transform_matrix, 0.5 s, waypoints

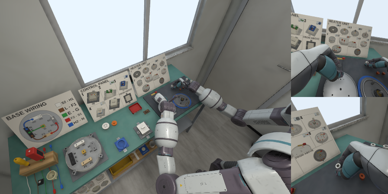R 842 -129 31, 51 48 -72, 69 -72 0, 6, tips 22 37 153, 24 73 155, 8 54 91. L 710 122 129, 16 -62 -76, -97 -24 0, 2, tips 21 -42 153, 24 -74 155, 9 -54 92. Base. Camera 242 690 1034, 49 -39 -78, -58 -81 3
right matrix: 0.517 0.689 0.507 0.842 0.496 -0.724 0.479 -0.129 0.698 0.004 -0.716 0.031; gripper: 0.006; thumb: 0.022 0.037 0.153; index: 0.024 0.073 0.155; middle: 0.008 0.054 0.091
left matrix: 0.187 -0.970 0.159 0.710 -0.741 -0.245 -0.625 0.122 0.645 -0.001 -0.764 0.129; gripper: 0.002; thumb: 0.021 -0.042 0.153; index: 0.024 -0.074 0.155; middle: 0.009 -0.054 0.092
base: 0.000 0.000 0.000

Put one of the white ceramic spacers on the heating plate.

right matrix: 0.503 0.708 0.496 0.824 0.508 -0.707 0.492 -0.129 0.699 0.005 -0.715 0.085; gripper: 0.000; thumb: 0.022 0.042 0.151; index: 0.024 0.067 0.154; middle: 0.008 0.054 0.083
left matrix: 0.187 -0.970 0.159 0.711 -0.741 -0.245 -0.625 0.122 0.645 -0.001 -0.764 0.129; index: 0.023 -0.074 0.154; middle: 0.009 -0.054 0.093
